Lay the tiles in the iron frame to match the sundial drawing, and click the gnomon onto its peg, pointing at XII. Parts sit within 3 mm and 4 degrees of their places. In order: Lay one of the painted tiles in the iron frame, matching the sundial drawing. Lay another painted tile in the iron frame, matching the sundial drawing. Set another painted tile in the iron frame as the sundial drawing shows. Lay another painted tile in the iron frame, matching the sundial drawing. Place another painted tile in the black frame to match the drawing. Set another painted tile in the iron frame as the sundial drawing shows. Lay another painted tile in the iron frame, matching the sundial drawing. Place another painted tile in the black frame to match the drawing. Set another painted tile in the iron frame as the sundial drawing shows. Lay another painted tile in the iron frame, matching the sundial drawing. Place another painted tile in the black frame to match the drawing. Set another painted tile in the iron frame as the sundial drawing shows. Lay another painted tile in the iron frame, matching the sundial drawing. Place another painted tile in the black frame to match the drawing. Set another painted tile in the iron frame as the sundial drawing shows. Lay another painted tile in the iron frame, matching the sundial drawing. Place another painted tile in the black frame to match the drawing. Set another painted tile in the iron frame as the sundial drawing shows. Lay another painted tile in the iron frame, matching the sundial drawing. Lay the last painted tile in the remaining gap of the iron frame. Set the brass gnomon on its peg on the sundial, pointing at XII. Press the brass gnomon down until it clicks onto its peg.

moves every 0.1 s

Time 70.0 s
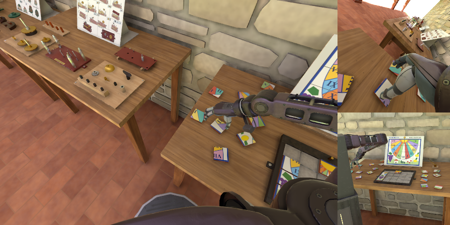C556 R552634328500600499416500554075t513495604i520583605m505583605r492533555l482533550e613560275

R468504541
R472506536e477509537
R478509528
R484509520
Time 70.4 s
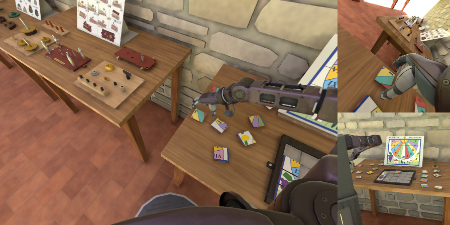C556 R541636343500600499416500554075t513495604i520583605m505583605r492533555l482533550e604564289

R491508511
R495506505
hold
R499501500
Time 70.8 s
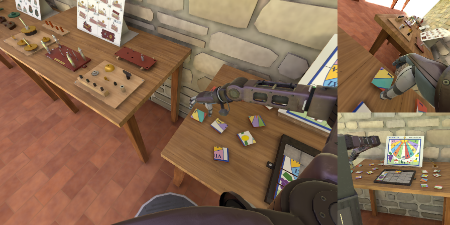C556 R539638346500600500416500554075t513495604i520583605m505583605r492533555l482533550e601566293

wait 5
R499499498
hold
hold
hold
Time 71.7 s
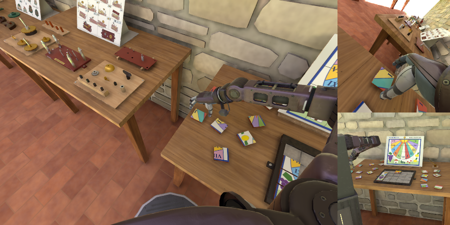C556 R539638346500600500416500554075t513495604i520583605m505583605r492533555l482533550e602566292

R499509498t500506500i500495500m500495500
R499517498501499501500
R499521498t500506500i500495500
R499517499t500506500i500495500m500495500
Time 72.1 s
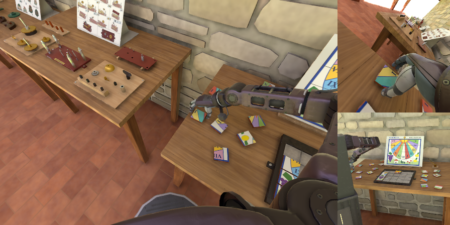C556 R539644346499600500416499553064t513502604i520578605m505579605r492533555l482533550e601569293

R499512499t500506500i500495500m500495500
R499507499t500506500i500495500m500495500
R499504499t500506500i500495500m500495500
Rt500505500i500495500m500495500
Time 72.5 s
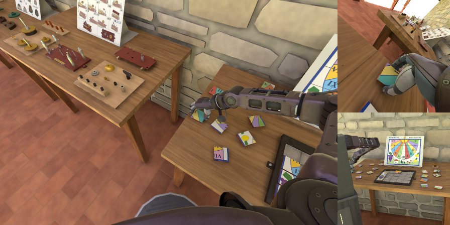C556 R539647346499600501415499553054t513507604i520573605m505573605r492533555l482533550e600570293

Rt500501500i500499500m501500500
Rt500506500i500498500m500498499l500500499
Rt500511500i499496500m500496499r500500498l500500498
Rt501514499i499494500m500494499
Rr500500497l501500498
Ri500493500m500493500l501500498
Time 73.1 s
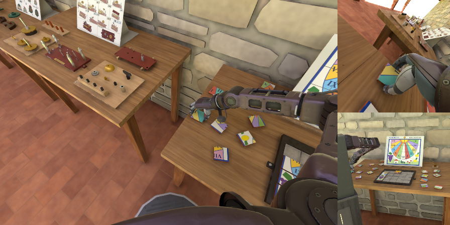C556 R539647346499600500415499553052t513509604i520573605m505573605r492533553l483533548e600570293

Rr500500498
Rr500500498l500500498
Rr500500498l500500498
R499496499t501511499m500494499r500500498
R499487499t501510499i500494500m500495499r500500498l500500498
R501478499500502500500r500501498
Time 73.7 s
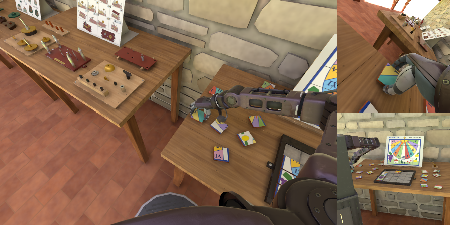C556 R539646345499600500415499553052t513508604i520572605m505572605r492533550l482533545e600570293

R504471496500504499500i500495500m500496499l500501498
R508471492500507499500t500509500
R513475489500511499500r499501499
R519483486500516500500i499496500
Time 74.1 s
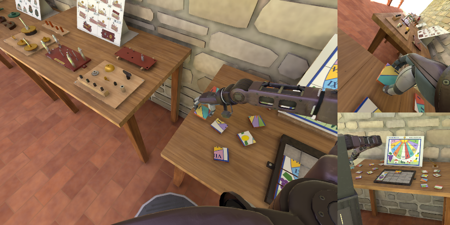C556 R542635343500600501420500560052t513508604i520572605m505573605r492534548l482534543e605565288

R523492482499519500500
R526497480499521500500
R526499480500521500500r500501500
R526500480500522500500
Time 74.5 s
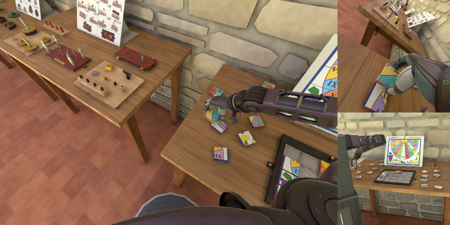C556 R551633337500600500439500579052t513508605i520573605m505573605r491535548l482534543e611562278

R526500480500522500500
R526500480500522500500
R526500480500521500500
R526500480499521500500
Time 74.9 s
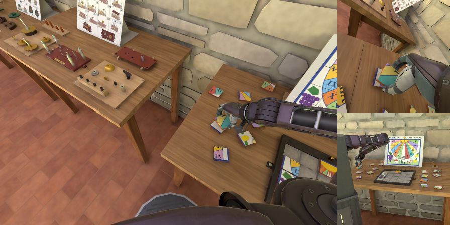C556 R562633329500600501464499593052t513508605i520573605m505573605r491535548l482534543e615559268

R526499480499522500500
R526500480500522500500
R526500480500522500500
R526500481500521499500
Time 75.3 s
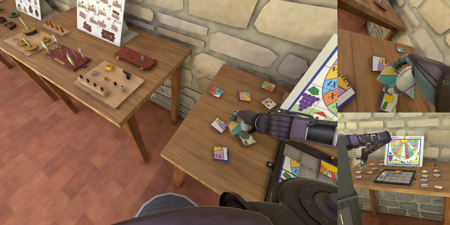C556 R572633322500600500492499600052t513508605i520573605m505573605r491535548l482534543e618554260

R526500481499521499500
R525500481499521500500
R526500481500522500500
R526499480500522500500e502493481
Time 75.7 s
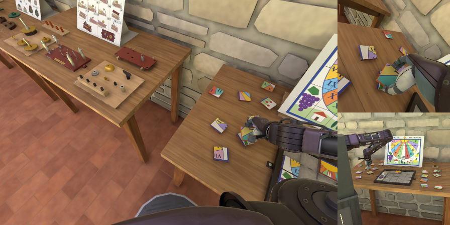C556 R582633314500600500520500598052t513508605i520573605m505573605r491535548l482534543e619550254

R526499481500522499500
R525500481500521500500
R526500481500521500500
R521500484500517500500
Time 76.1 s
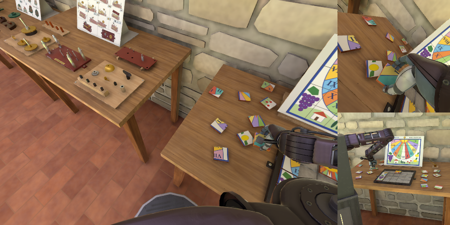C556 R591633308500600500543500590052t513508605i520573605m505573605r491535548l482534543e619548247

hold
R502500497499503499500
hold
hold
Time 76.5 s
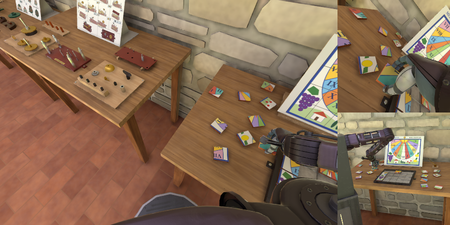C556 R596633304500600500554500584052t513508605i520573605m505573605r491535548l482534543e619547246

R509499494500508500500
R519499486500516500500i500496500m499497500
R526499481500521500500
R527500481500521500500
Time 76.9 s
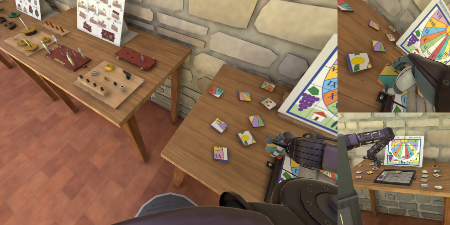C556 R602633300500600500567500574052t513508605i520573605m505573605r491535548l482534543e619545243

R526500481500521500500
R526499481500522499500
R526499481500522499500
R526499482500521499500e499497487
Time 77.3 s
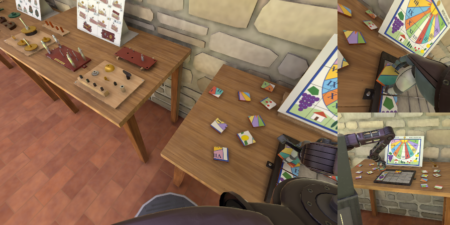C556 R612633293500600500585500552052t513508605i520573605m504573605r491535548l482534543e618543238

R526500481500521500500e498500487
R526500481499522500500
R526500481499522500500
R526499481500521500500
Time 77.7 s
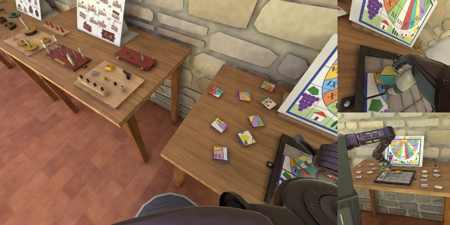C556 R622634286500600500597500526052t513508605i520573605m504573605r491535548l482534543e617543234

R525499481500521499500
R525499481500521499500
R526499481499522500500
R526499481500522500500
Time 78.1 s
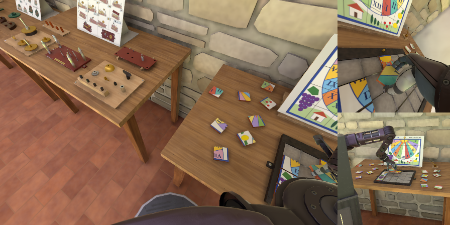C556 R632634278500600500600500498052t513508605i520573605m504573605r491535548l482534543e617542231

R526499482500521500500
R526499482500521499500
R526500481499521499500
R525501481499521499500
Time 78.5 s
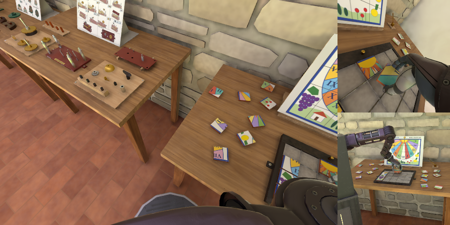C556 R643634271500600500595500470052t513508605i520573605m504573605r491535548l482534543e616542230

R523503483500520500500
R521506486500517500500
R516508490500513500500
R511509492499509499500
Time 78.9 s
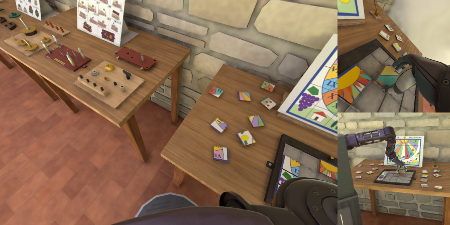C556 R651636265500600500586500449052t513508605i520573605m504573605r491535548l482534543e617543231

R505508496500506499500
R502505498
R500502499500501500500
hold
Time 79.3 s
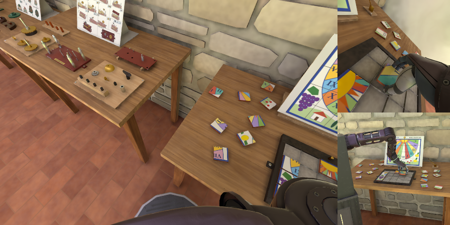C556 R653638263500600500583500444052t513508605i520573605m504573605r491535548l482534543e617544233

hold
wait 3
R499499502
hold
hold
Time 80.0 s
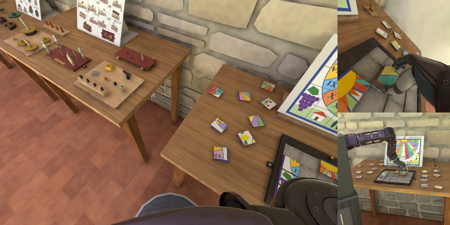C556 R653638264500600500583500444052t513508605i520573605m504573605r491535548l482534543e617545233

R498500501
hold
hold
R499504501
R498508501
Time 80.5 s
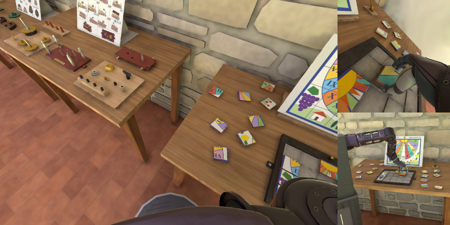C556 R653639264500600500583500444052t513508605i520573605m504573605r491535548l482534543e618545234

R498511501e502509507
R498509501500501500500
R499506501
R499503500
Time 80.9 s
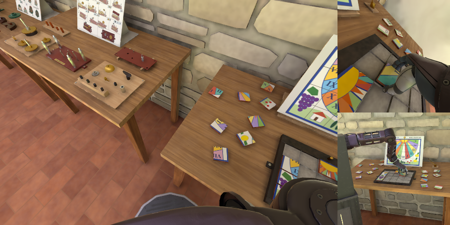C556 R652644264500600500583500444052t513508605i520573605m504573605r491535548l482534543e618548236

hold
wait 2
Rt500504500i500498500m500498500
Rt501500500i500499500m500499500
Rt500498500i500502500m500502500
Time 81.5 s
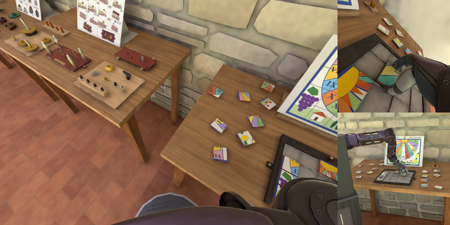C556 R653644264500600500583500444054t513507605i520573605m505573605r491535548l482534543e618548236

Rt500496500i500504500m500505500
Rt500496500i500505500
R499499501i500503500m500502500
Rt500497500r500499503l500499502
Rl500499504
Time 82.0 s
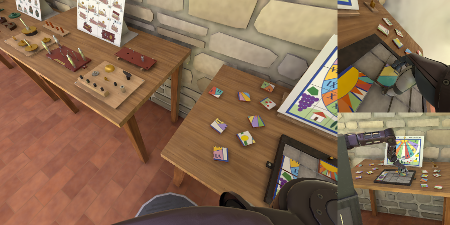C556 R653644264500600500583500444062t513503605i520578605m505577605r491535548l482534544e618548236

R498497501m501500500
R498492500r500498503
R499489500r500498503l500500501
R499490500l500500501
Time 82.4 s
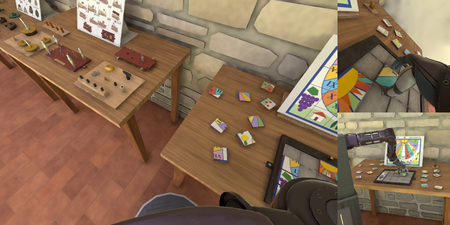C556 R653641264500600500583500444063t513501605i520578605m505577605r492533552l482533547e618547234

R499493501r500500502l500500501
Rl500500501
Rl500500501
Rr500501501l501500501
hold
R499499500t500494500i500505500m500506500r500501501l501500501
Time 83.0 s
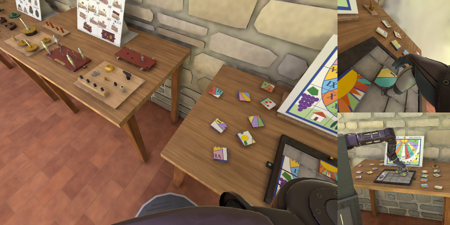C556 R653640264500600500583500444063t513501605i520578605m505577605r492533555l482533549e618546233

R502496496
R507492491500501500500
R515488482500502500500
R521487475500503500500
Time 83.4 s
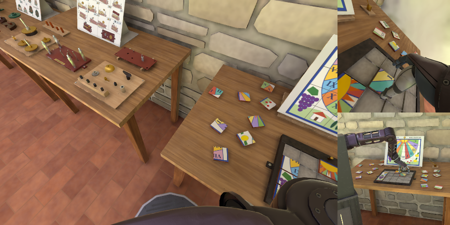C556 R654638262500600500582500443074t513496605i520582605m506583605r492534555l482533550e617544231

R527488467500504500500
R531491463500505499500
R534494461499505499500e497502488
R534497462500505499500
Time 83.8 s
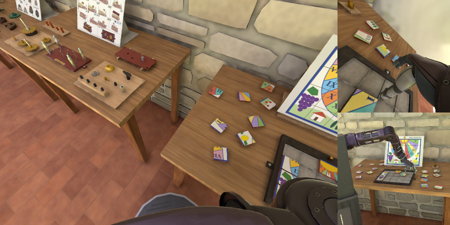C556 R665634249500600500579500439075t513495605i520583605m506583605r492534555l482533550e616542225

R534499461500505500500
R533500461500505500500
R530502465499504500500
R526505470499504499500
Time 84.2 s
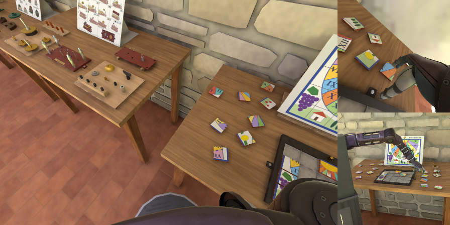C556 R680634232499600500574501433075t513495605i520583605m506583605r492534555l482533550e615546224

R520508477500503499500
R514509484500502499500
R508508490
R503505496499501499500e499513500
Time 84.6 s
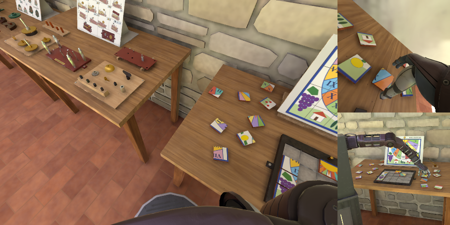C556 R686637225500600500572501431075t513495605i520583605m506583605r492534555l482533550e616553225

R500502499
hold
hold
hold
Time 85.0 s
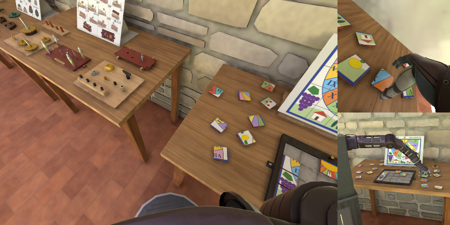C556 R687638224500600500572500430075t513495605i520583605m506583605r492534555l482533550e616554224

R498508501t500504500i500495500m500495500e499513499
R498517501e498522500
R498520500t500504500i500495500e498525501
R498517501499501499500t500504500i500495500m500495500e498521503
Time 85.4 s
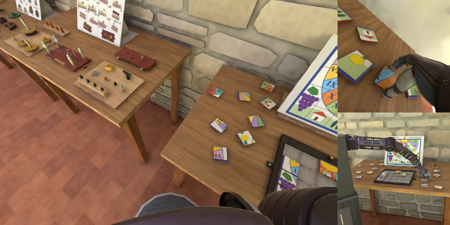C556 R687645224500600500572500430066t513500605i520577605m505578605r492534555l482533550e615561224

R498511501t500504500i500495500m500495500e498518501
R498506501i500495500m500495500e498513500
R498502501t500504500i500495500m500495500e498509499
R498501500t500504500i500495500m500495500e498507499
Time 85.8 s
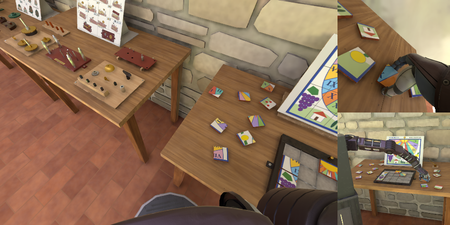C556 R687647224501600499571499430055t513504605i520571605m505572605r492534555l482533550e615566224

Ri500495500m500495500
Rt500499500i500501500m500495500
Rt500503500i500499500m500499500
Rt500508500i500497500m500498499r500500499l500500499
Rt500514500i499494500m500496499r500500497l500500498
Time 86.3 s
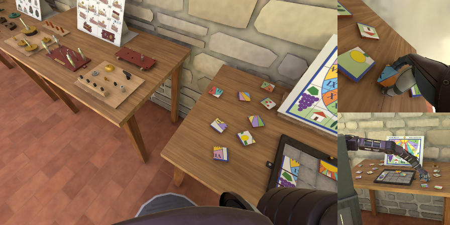C556 R687647224501600499571499430053t513504605i520570605m505570605r492534555l482533549e614566223

R498499501m500495499
Rt500513499i499493499m500494499l501500498
Rm500493499r500500498l501500498
Rr500500498
R498495501t500511500i500494500m500494499r500500498l500500498
R498486501t501510500i500495500m500495499r500500498l500500498e499495493
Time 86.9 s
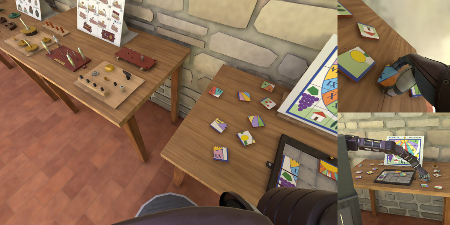C556 R687647224501600499571499430052t513505604i520569605m506570605r492534551l483533546e614566223

R497477502500498500500t501509500r500500498e498488487
R494470504500496500500i500496500m499496500r500500498l500500498
R489471508500492501500t500509500r500501498l500501499
R485476514501488501500l500501499
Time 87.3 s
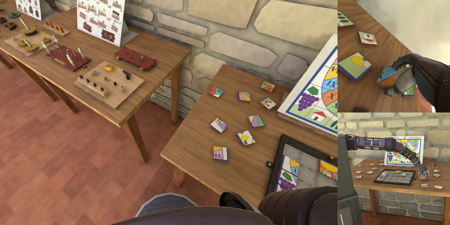C556 R686639225501600499573499432052t513505605i520569605m505570605r492533549l482533544e613559217

R480483519501484501500t500508500m500496499
R476490522501481500500r499501499
R474496524500480500500e495483490
R473499524500479500500r500501500e496487492
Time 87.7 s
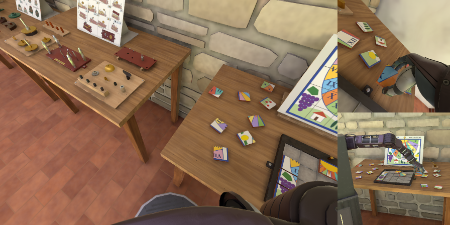C556 R677633233500600500588499453052t513505605i520569605m505570605r491535548l482534543e611550211

R473500525500479501500r500501500e496490493
R473500525501478501500e495494491
R473500524500478500500e495494492
R473499524500478500500
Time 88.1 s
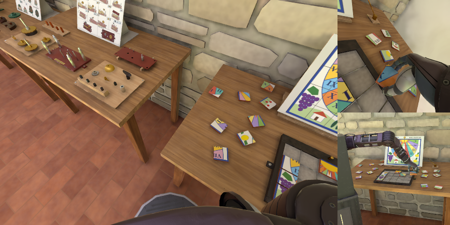C556 R668633243500600500598500479052t513505605i520569605m505570605r492536548l482534543e609547208

R473499525500478500500
R473499525501479501500
R473500525500479500500
R473500524500479500500
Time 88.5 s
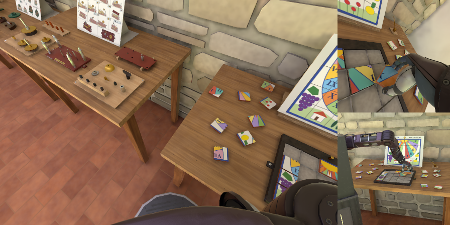C556 R658633252500600500600500508052t513505605i520569605m505570605r492536548l482534543e607545206

R473500524500478500500
R473500525501478501500
R473499525500478501500
R473499525500478500500
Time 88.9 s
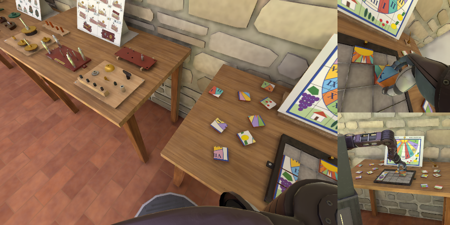C556 R648633261500600500593500536052t513505605i520569605m505570605r492536548l482534543e607544206

R474499525500479500500
R474500525500479500500
R474500524500478500500
R473500524500478500500
